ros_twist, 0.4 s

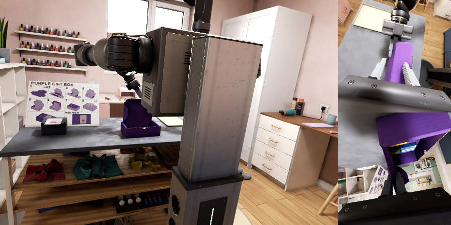R 601 -8 933, -5 86 -51, -100 -7 -1, 10. L 592 48 1031, 2 -58 -81, -100 -3 0, 46. Base. Camera -635 380 1238, 89 -39 -23, -38 -92 9

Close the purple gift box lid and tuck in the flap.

right_twist: {linear: {x: -0.010, y: -0.025, z: 0.005}, angular: {x: 0.02, y: 0.00, z: -0.01}}
right_gripper: {position: 0.030}
left_twist: {linear: {x: -0.010, y: 0.000, z: -0.073}, angular: {x: 0.01, y: -0.01, z: -0.01}}
left_gripper: {position: 0.042}
cmd_vel: {linear: {x: 0.000, y: 0.000}, angular: {z: 0.000}}
